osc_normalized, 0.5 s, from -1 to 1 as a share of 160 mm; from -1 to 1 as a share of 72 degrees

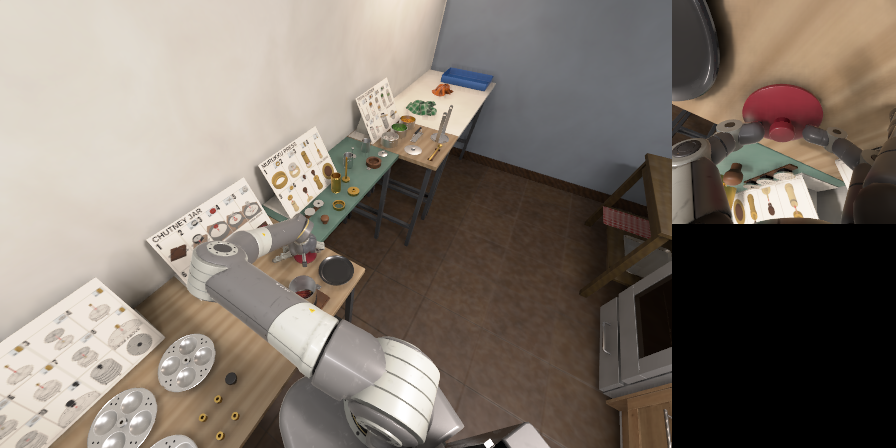R 707 -67 23, 33 -12 -94, 33 94 0, 44, tips 0 -35 158, 30 124 157, 0 32 160, -30 125 156. Base. Camera 11 122 975, 61 -30 -74, -44 -90 0

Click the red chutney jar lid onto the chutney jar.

[0.000, 0.000, 0.000, 0.000, 0.000, 0.000, 0.61, 0.000, 0.045, 0.000, 0.000, 0.000, 0.000, 0.000, -0.047, 0.000, 0.000, 0.000, 0.000, 0.000, 0.000, 0.000]
